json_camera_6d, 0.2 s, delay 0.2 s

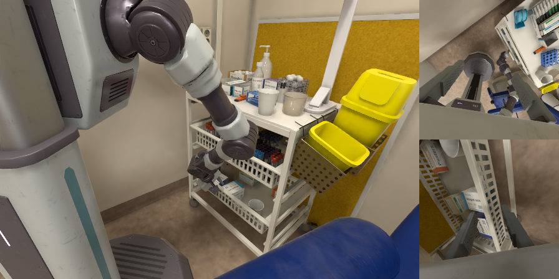R 42 240 1010, 41 57 71, -63 74 -23, 50. L -175 -481 739, -2 89 46, 99 9 -13, 104. Camera 1064, 2 -89 -46
{"right": {"position": [0.042, 0.240, 1.010], "rotation": [0.656, 0.357, -0.664, -0.635, 0.737, -0.231], "gripper": 0.050}, "left": {"position": [-0.175, -0.481, 0.739], "rotation": [0.155, -0.453, 0.878, 0.988, 0.090, -0.128], "gripper": 0.104}}

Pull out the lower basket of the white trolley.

{"right": {"position": [0.079, 0.273, 1.063], "rotation": [0.651, 0.364, -0.666, -0.637, 0.739, -0.220], "gripper": 0.050}, "left": {"position": [-0.175, -0.481, 0.739], "rotation": [0.155, -0.454, 0.878, 0.988, 0.089, -0.128], "gripper": 0.104}}
